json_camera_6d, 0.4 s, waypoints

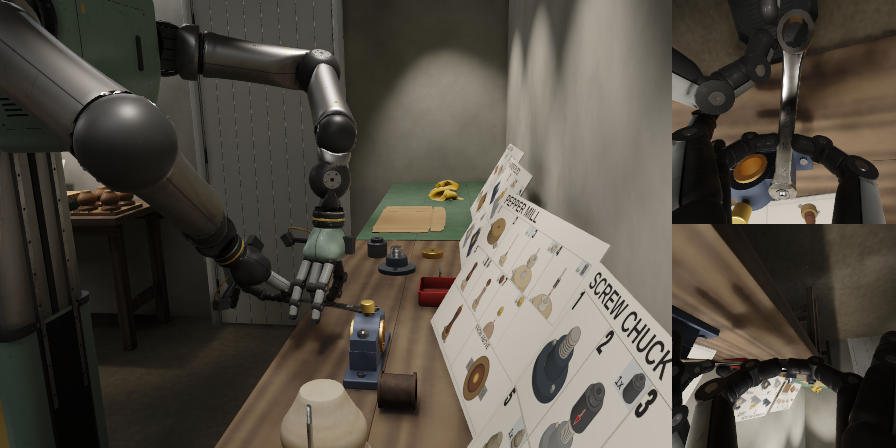R -111 146 1054, 47 62 63, -82 3 58, 4, tips 0 -12 129, 23 102 129, 0 10 130, -23 101 130. L -19 150 1021, -3 99 11, 47 -8 88, 11, tips 0 17 129, 23 -77 145, 0 -12 131, -23 -78 145. Base. Camera 435, -4 -98 -21
{"right": {"position": [-0.111, 0.146, 1.054], "rotation": [-0.338, 0.782, -0.523, -0.817, 0.032, 0.575], "gripper": 0.004, "thumb": [0.000, -0.012, 0.129], "index": [0.023, 0.102, 0.129], "middle": [0.000, 0.010, 0.130], "ring": [-0.023, 0.101, 0.130]}, "left": {"position": [-0.019, 0.150, 1.021], "rotation": [-0.884, -0.080, 0.460, 0.466, -0.083, 0.881], "gripper": 0.011, "thumb": [0.000, 0.017, 0.129], "index": [0.023, -0.077, 0.145], "middle": [0.000, -0.012, 0.131], "ring": [-0.023, -0.078, 0.145]}, "base": [0.000, 0.000, 0.000]}

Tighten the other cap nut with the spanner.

{"right": {"position": [-0.106, 0.143, 1.064], "rotation": [-0.372, 0.779, -0.505, -0.789, 0.020, 0.614], "gripper": 0.005, "thumb": [0.000, -0.012, 0.129], "index": [0.023, 0.103, 0.129], "middle": [0.000, 0.011, 0.131], "ring": [-0.023, 0.104, 0.128]}, "left": {"position": [-0.016, 0.149, 1.025], "rotation": [-0.863, -0.090, 0.497, 0.504, -0.081, 0.860], "gripper": 0.000, "thumb": [0.000, 0.010, 0.126], "index": [0.023, -0.078, 0.145], "middle": [0.000, 0.002, 0.122], "ring": [-0.023, -0.078, 0.145]}, "base": [0.000, 0.000, 0.000]}
